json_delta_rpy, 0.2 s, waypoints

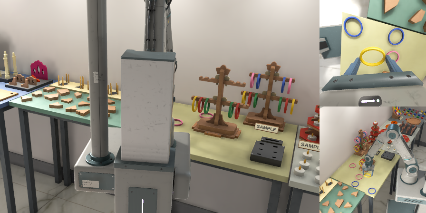R 457 -9 120, 9 2 -100, 100 -2 9, 76. Base. Camera -1018 -86 692, 93 6 -36, 8 -100 4

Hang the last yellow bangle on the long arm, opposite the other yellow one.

{"arm": {"position": {"x": -36.9, "y": -89.1, "z": 18.6}, "rotation": {"roll": 11.3, "pitch": -4.0, "yaw": 1.0}, "grip": 0.66}}
